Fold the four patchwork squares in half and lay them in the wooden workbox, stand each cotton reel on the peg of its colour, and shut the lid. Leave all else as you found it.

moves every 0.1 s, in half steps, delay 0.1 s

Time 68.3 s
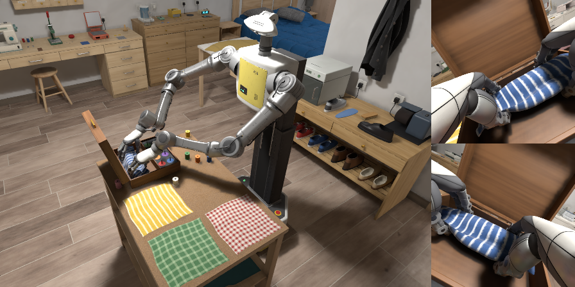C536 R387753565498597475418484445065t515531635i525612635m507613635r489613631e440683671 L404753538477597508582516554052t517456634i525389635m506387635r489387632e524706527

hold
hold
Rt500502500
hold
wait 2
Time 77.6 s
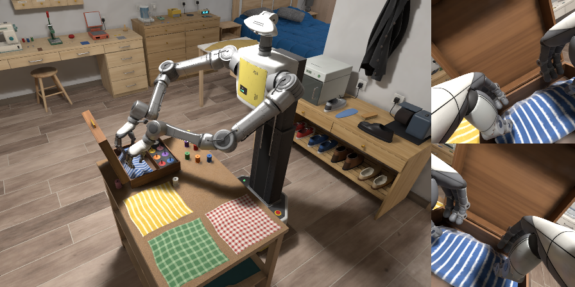C536 R382739562506599485417496445030t515528634i525573635m506574635r489574631e432667665 L400739535488599511583504555030t515472634i525426635m506426635r489426632e515695525

R503502499 L504502501
R504504501502500501500 L504506501
R504508501 L504510501501500498500
R506512502 L507510500
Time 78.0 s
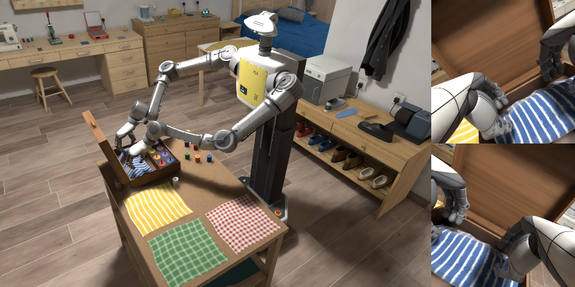C536 R382740562505599485417496445030t515528634i525573635m506574635r489574631e433667665 L400740535488599511583504555030t515472634i525426635m506426635r489426632e515696525

R508516503e500502493 L509514501
R509518504e500506493 L509518504
R509516504e503512495 L509520504
R511518505e505516496 L511520505
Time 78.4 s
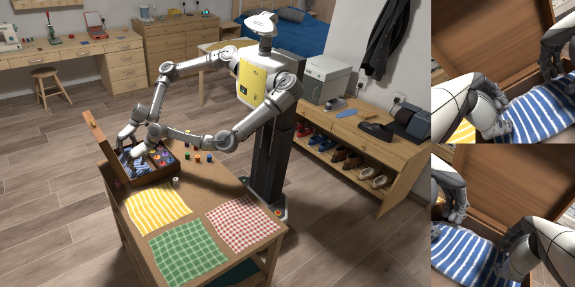C536 R383744563505599485417496445030t515528634i525573635m506574635r489574631e433668665 L401744535489599511583503555030t515472634i525426635m506426635r489426632e516697525

R511518505e505514496 L513518506
R513520506e506516499 L514518507
R513516509e504516501 L514516507
R513514509e504514501 L514514507
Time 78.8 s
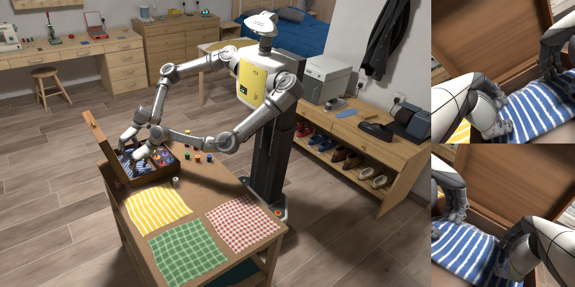C536 R385748564505599485417496445030t515528634i525573635m506574635r489574631e434671665 L404748537489599511583503555030t515472634i525426635m506426635r489426632e518699526

R513512509e504512501 L513512506
R513510506e504512498 L513510506
R511508505e502510497 L511506505
R509504504e501506496 L509504504
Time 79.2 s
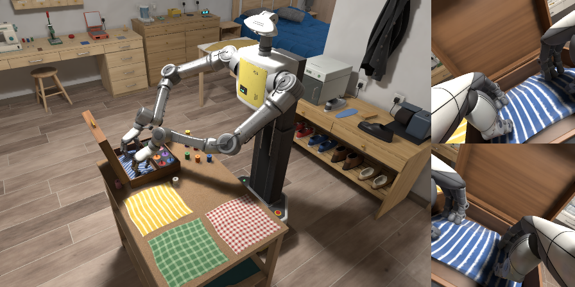C536 R387751566505599485417496445030t515528634i525573635m506574635r489574631e435674667 L406751538489599511583503555030t515472634i525426635m506426635r489426632e520702527

R506502502e501504496
Re500504493
hold
hold
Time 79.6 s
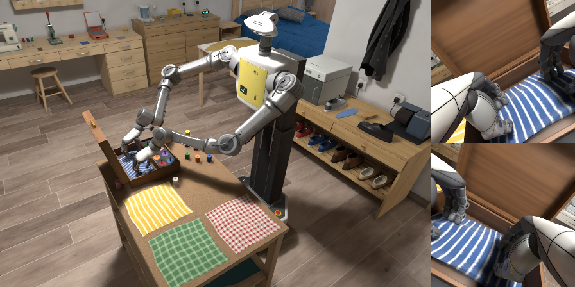C536 R388752566505599485417496445030t515528634i525573635m506574635r489574631e435674667 L406752538489599511583503555030t515472634i525426635m506426635r489426632e521702527

R504498501 L504500501
R506500502503500499500 L504502501
R507504504 L506506502498500499500
R508506503502500501500 L508508503
R508510503503500502500 L508508503498500499500
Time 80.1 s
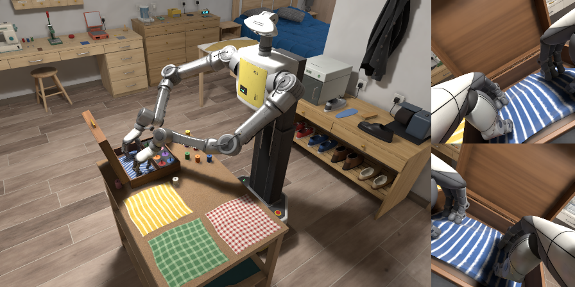C536 R388753567505599486417497445030t515528634i525573635m506574635r489574631e435674667 L407753539490599510583503555030t515472634i525426635m506426635r489426632e521703527

R508508503 L508506503497500501500
R505506503 L509506501
R505502503502500501500 L506504502498500499500
R504500501 L504500501
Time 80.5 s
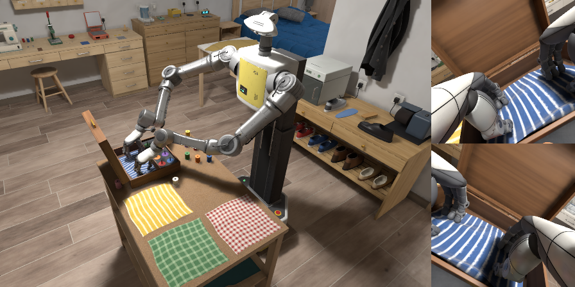C536 R389755568505599488417497445030t515528634i525573635m506574635r489574631e436676667 L408755539490599509583504555030t515472634i525426635m506426635r489426632e522704528

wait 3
L503498499
R503500499 L503500499
R503502499 L502502501
R503502499 L502502501
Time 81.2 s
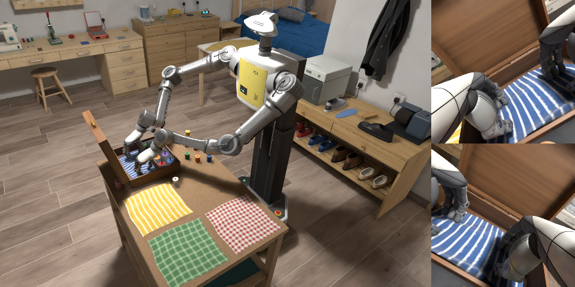C536 R389755568504599488417497445030t515528634i525573635m506574635r489574631e436676667 L408755539490599509583503555030t515472634i525426635m506426635r489426632e521704528

R503502499 L503502499
L503502499
L503504499
R503500499
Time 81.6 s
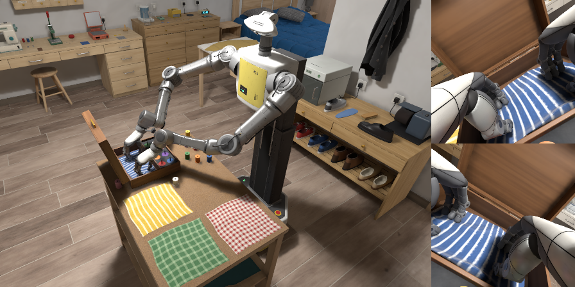C536 R389756568504599488417497445030t515528634i525573635m506574635r489574631e436677667 L408756539490599509583503555030t515472634i525426635m506426635r489426632e521704528

L503502499
R503500499 Lt500500501
hold
R503500499
L503504499
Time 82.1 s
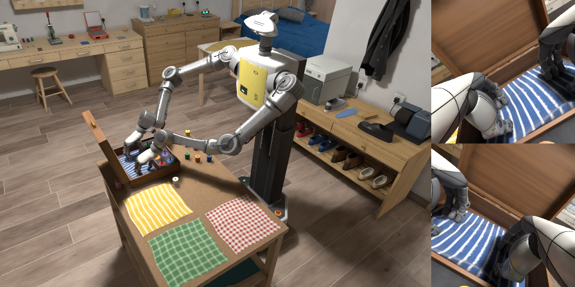C536 R389756568504599488417497445030t515528634i525574635m506574635r489574631e436677667 L408756539490599509583503555030t515472634i525426635m506426635r489426632e521704529

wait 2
R503490499t499496500i500504500m500504500r500504500 L503496499t499504500i500497500m500497500r500497500
R501480498t499491500i500507500m500507500r500507500 L503486499t499508500i500493500m500493500r500494500
R500466500t498489500i500510500m500510500r500510500 L503470499t498512499i500490500m500490500r500491500
R502456501t498489500i500511500m500511500r500511500 L504456501t498511499i500489500m500489500r500489500
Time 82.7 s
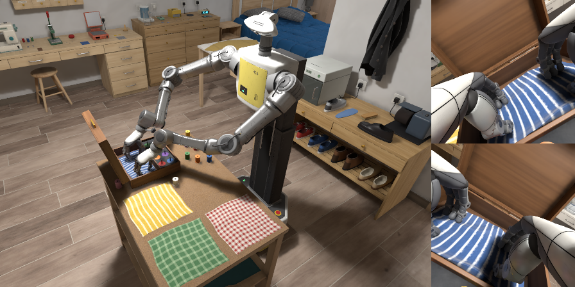C536 R389755567504599488417497445034t515526634i525576635m506576635r489577631e436676667 L408756539491599509583503555033t515474634i525425635m506425635r489424632e521704528

R503446502499500502500i500508500 L507446500t499508500i500492500m500491500r500491500
R504442501 L508442498497498501500i500495500m500495500
R505440503501500503500 L511440495
R508442503e490464508 L516442491497500501500
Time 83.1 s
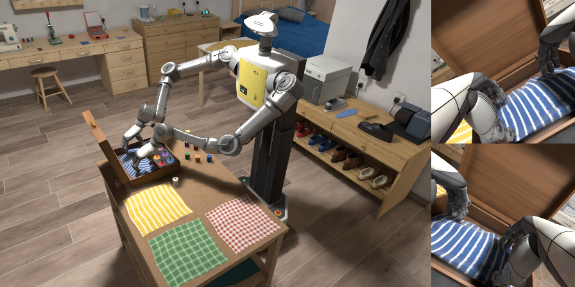C536 R389745568504599488417496445058t513514634i525588636m506588635r489589631e435671670 L408746539490599508583504556059t512487634i525412636m506412635r489411632e521703526

R508450506502500504500e491466506 L521450490496500499500
R511458505 L522460488
R509468504503502502500 L519472489497500498500
R508478503 L514480493
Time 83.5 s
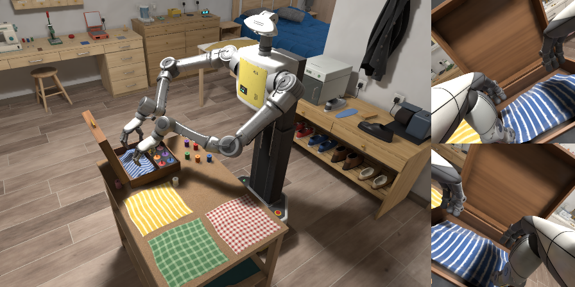C536 R390735569501599489417495445059t512513634i525588636m506588635r489589631e433664673 L412735537490599505583505556060t512487634i525412636m506411635r489411632e522702522

R503488502502500501500 L509488497
Le496494492
R503498499 L503498499
hold
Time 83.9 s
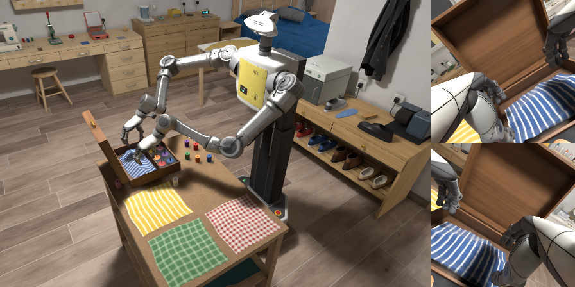C536 R391732569501599490417495445059t512513634i525588636m506588635r489589631e433662673 L413733536491599505583505556060t512487634i525411636m506411635r489411632e523702520

B500501500
B503509501
B507524502
B511538503
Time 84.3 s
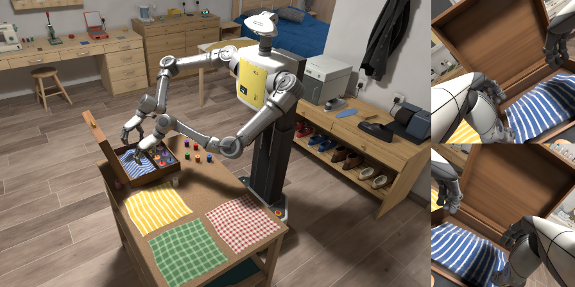C536 R391732569501599490417495445059t512513634i525588636m506588635r489589631e433662672 L413733536491599504583505556060t512487634i525411636m506411635r489411632e523701519

B513543503
B511538503
R501498506 B507525502
hold
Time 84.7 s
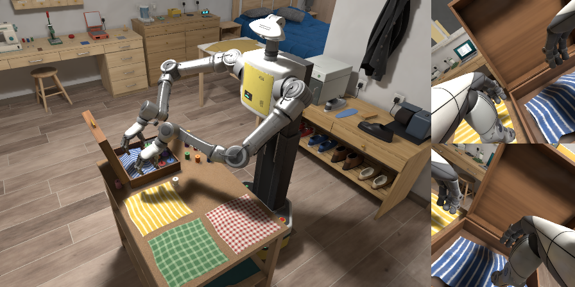C536 R397732548501600491417495444059t512513634i525588636m506588635r489589631e437662654 L420733515490599505582505556060t512487634i525411636m506411635r489411632e529701502

hold
hold
hold
hold
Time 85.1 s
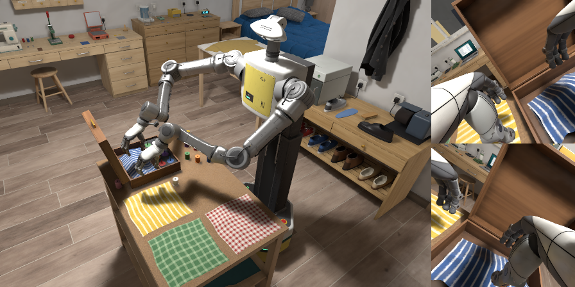C536 R397732549501599490417495444059t512513634i525588636m506588635r489589631e438662653 L420732516491599504582505556060t512487634i525411636m506411635r489411632e529701500

hold
hold
hold
hold
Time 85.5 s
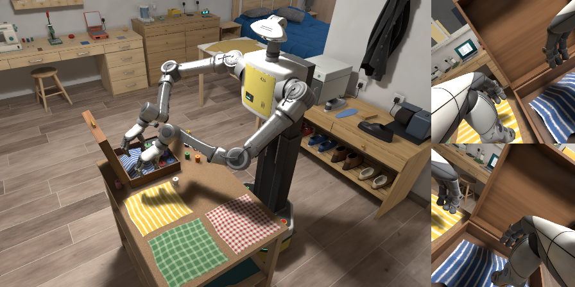C536 R397732547501600490417495444059t512513634i525588636m506588635r489589631e438662652 L420733514491599505582505557060t512487634i525411636m506411635r489411632e530701500

hold
R507496490t500499500i500501500m500501500r500501500 L507496490i500499500m500499500r500499500
R510494478t499496500i500504500m500504500r500504500 L508494481t499504500i500495500m500495500r500495500
R514494468t499493500i500508500m500508500r500508500 L510492471t499507500i500492500m500492500r500492500
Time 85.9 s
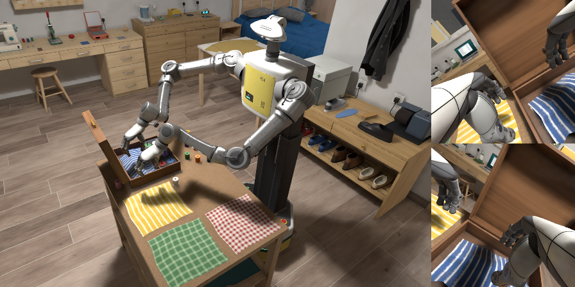C536 R397732548501599490417495444059t512513634i525588636m506589635r489589631e438663652 L420733515491599504582505556060t512487634i525411636m506411635r489411632e530701500

R518494459498500499500t498490500i500510500m500510500r500510500 L512492465502502501500t498510499i500490500m500490500r500490500
R520494449t498489500i500511500m500511500r500511500 L514492454t498511499i500490500m500490500r500490500
R523494441t498489500i500511500m500511500r500511500 L516492448503502499500t498511500i500489500m500489500r500489499
R524496436501500498500t498490500i500510500m500510500r500510500 L517494444t498510500m500490500r500490499
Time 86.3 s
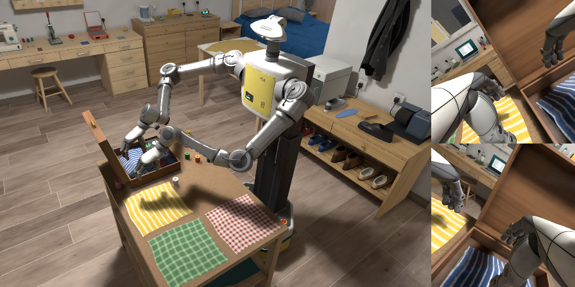C536 R400731539501599489417495444081t511503634i525600636m507599635r489600631e437664645 L422731507490599505583505556081t511497634i525400636m506400635r489400632e532702495

R522496435e498506436 L517494444i500494500
R522496435e499504434 L516496441
R521496437500502500500e502508436 L516498441
R521498437e506512434 L517500439501500498500
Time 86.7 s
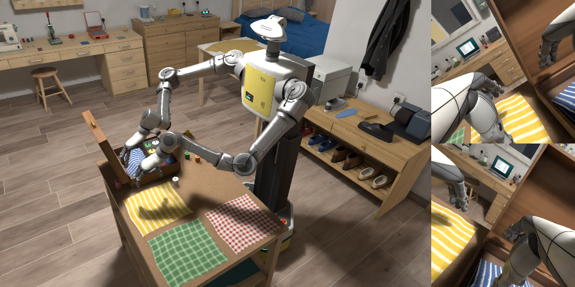C536 R404731526503599490417496444100t509493634i525610636m507609635r489610631e437666633 L425731495491599506583504555101t509507634i525390636m506391635r489390631e536701489

R519500436e507510432 L517500439
R519504436500500500500 L514504440
R518510435 L514510440501500498500
R521516430m503504500 L513514439e512488475
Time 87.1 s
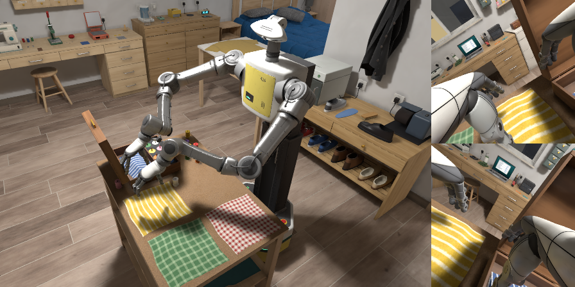C536 R407731514503599490416497446098t509493634i524609636m503606635r489610631e438668621 L428731483492599507583503555101t509508634i525390636m506390635r489390631e540700482

R517522432m503504500 L514518437e514488476
R518522435m504504500 L514522440
R518522437499496497500m504503500 L515522442
R515524445m505503500 L511522447500500500500
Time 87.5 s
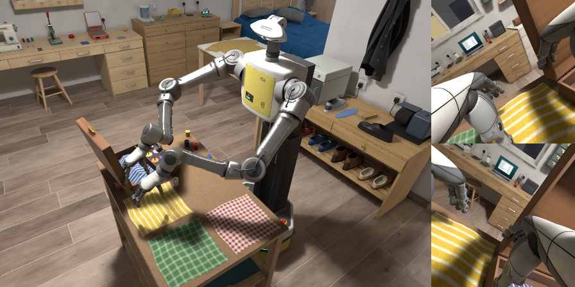C536 R410735500503599490416497446100t509493634i525609636m503609635r488610631e442671607 L430735470492599507583502555101t509508634i525390636m506390635r489390631e544698477

R511526452 L509520455
R509522462 L505516467
R513516470m506501500 L504512476
R508508484m507500500 L505504486
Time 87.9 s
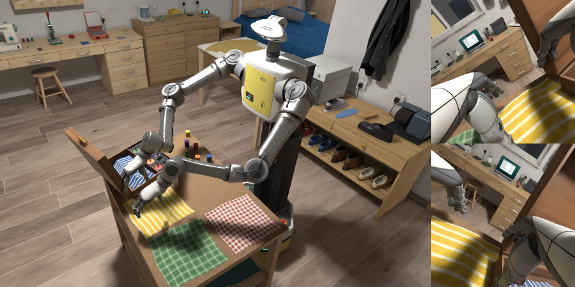C536 R411739490503599490416497446102t509493634i525609636m504611635r489610631e447674596 L431740461493599508584502555101t509508634i525390636m506390635r489390631e545698475

Rm507499500
hold
Rm507498500
Rm508498500
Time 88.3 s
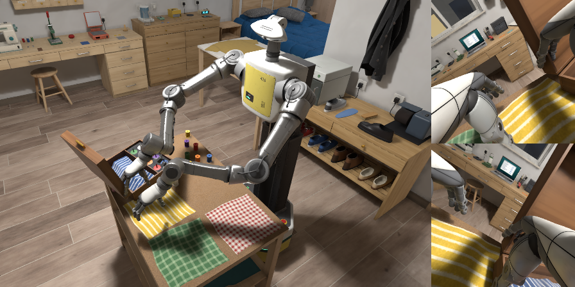C536 R412740489503599490416497446101t509493634i525609636m505611635r489610631e447674595 L432741459493599507583502555101t509508634i525390636m506390635r489390631e546698475

R507506497 L503500499
R508514496i499501499e502504489 L503510499e494506501
R508530496m508498501e502520489 L503526499e494522501
R507548497m508497501e504538491 L501540498e493536503
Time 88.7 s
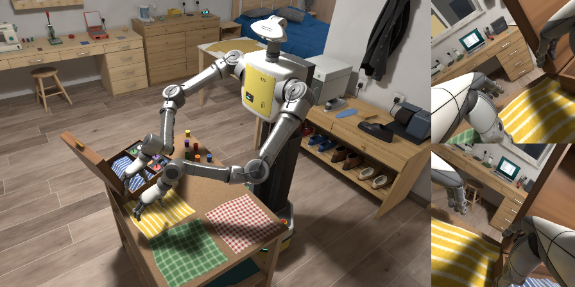C536 R411741489502599489415496447102t509493634i526609635m506612635r489610631e447674595 L432742459492599507583502555101t509508634i525390636m506390635r489390631e546698475

R507556497m508495501e506546492 L500546500e493540503
R508552498m507495501e504542491 L500540500e494538501
R509546501i497500500m507495501e503534492 L500528500e496532499
Rm506491502
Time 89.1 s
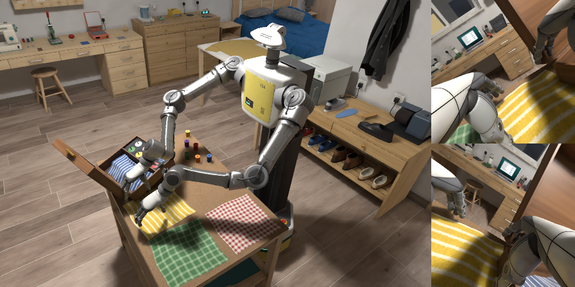C536 R411748488500599489416494446104t509493634i526610635m507616634r490615630e447682595 L432751459492599507583502555101t509508634i525390636m506390635r489390631e546706475

Rm505487503r498494502
Rm505486503r498491503
Ri497499501m505485503r498490503
Rm504484503r497489503
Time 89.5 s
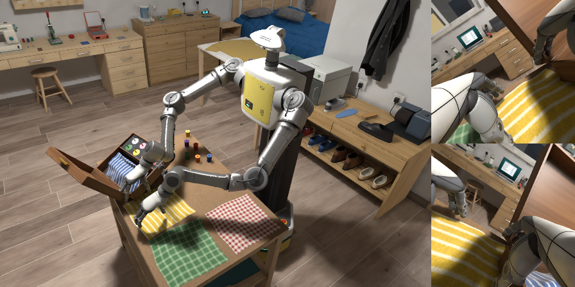C536 R411749487500599488416493446104t509493634i526610635m508616634r490616629e447684595 L432752459492599507583502555101t509508634i525390636m506390635r489390631e546708475

Rm504483503r497489503
R509526504m504482503r497489503
Rm503482503r497489503
Ri497501499m503481503r497488503
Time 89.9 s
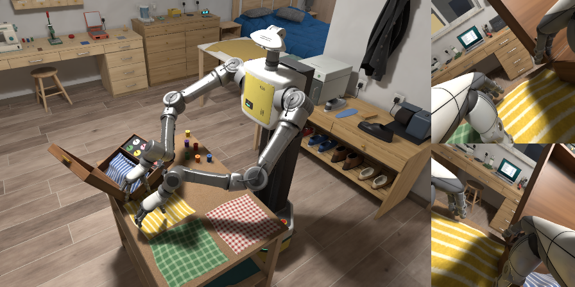C536 R411748488499599488417493445103t509493634i525609636m508614634r490613630e447684595 L432752459492599507583502555101t509508634i525390636m506390635r489390631e545708475

Rm503481503
Rr497489503
Ri497504498m503481502r497489503
Ri498505497
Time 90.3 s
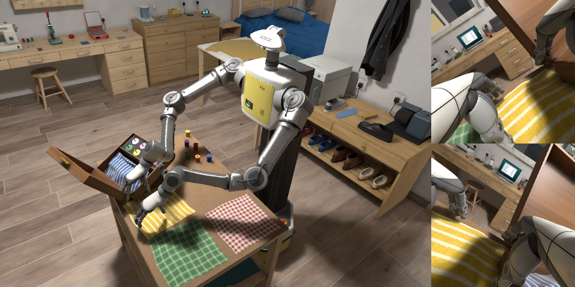C536 R411748487499599488417493445100t509493634i524606637m507612635r489611631e447684595 L432752459492599507583502555101t509508634i525390636m506390635r489390631e545708475

Ri498506497m503481502
Ri498508496r497489502
Ri498510495m503480501
Ri499512494
R510526510505500489500i499513494
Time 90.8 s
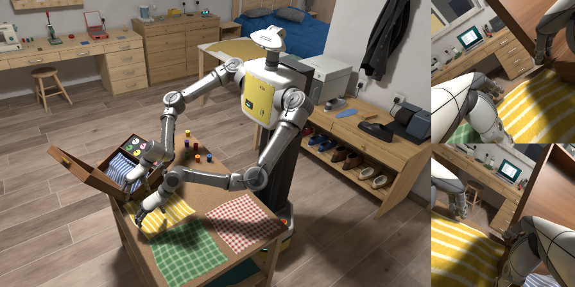C536 R411748487499599488417492445101t509493634i524607636m507612635r489611631e447684595 L432752459492599507583502555101t509508634i525390636m506390635r489390631e545708475

R511526512502500489500i498512495m503479501 L502500501
R511526512502500489500m503478501r498488502
R511522512501502491500i496504498m503478501r498488502
R511522512500502490500i496502500m503477501
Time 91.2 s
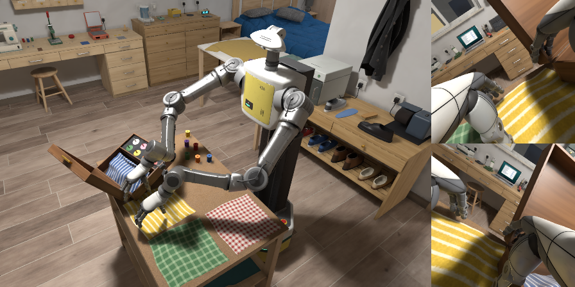C536 R412748487497599487417490444104t509493634i526614633m506612635r488611631e447685596 L432752459492599507583502555101t509508634i525390636m506390635r489390631e546708475

R511522512500502490500i496501501r499488502
R509522511500502490500i495501501m504477501r499488502
R509524511501500491500i495501500m504477501
R509524511501500491500i495500500
